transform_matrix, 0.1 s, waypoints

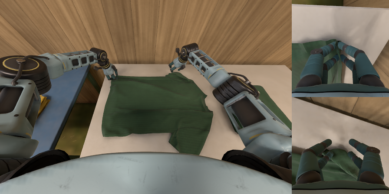R 706 -223 55, 40 6 -91, 28 -96 6, 40, tips 19 -28 131, 19 28 131, -19 28 131, -19 -28 131. L 638 236 31, 21 -9 -97, 98 -1 21, 0, tips 19 0 129, 19 -12 133, -19 -7 132, -19 4 131. Base. Head 0 58. Camera 124 0 573, 53 0 -85, 0 -100 0
right matrix: 0.873 0.277 0.403 0.706 0.277 -0.959 0.059 -0.223 0.402 0.060 -0.914 0.055; gripper: 0.040; thumb: 0.019 -0.028 0.131; index: 0.019 0.028 0.131; middle: -0.019 0.028 0.131; ring: -0.019 -0.028 0.131
left matrix: 0.027 0.978 0.206 0.638 0.996 -0.007 -0.093 0.236 -0.089 0.208 -0.974 0.031; gripper: 0.000; thumb: 0.019 0.000 0.129; index: 0.019 -0.012 0.133; middle: -0.019 -0.007 0.132; ring: -0.019 0.004 0.131
base: 0.000 0.000 0.000
head: 0.001 1.013

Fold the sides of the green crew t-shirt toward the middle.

right matrix: 0.870 0.288 0.400 0.707 0.288 -0.956 0.061 -0.223 0.400 0.062 -0.914 0.035; gripper: 0.039; index: 0.019 0.027 0.131; ring: -0.019 -0.027 0.131
left matrix: 0.025 0.979 0.201 0.637 0.996 -0.007 -0.089 0.236 -0.086 0.202 -0.976 0.032; thumb: 0.019 -0.027 0.110; index: 0.019 0.035 0.095; middle: -0.019 0.035 0.095; ring: -0.019 -0.035 0.096
base: -0.001 0.000 0.000
head: -0.008 0.998
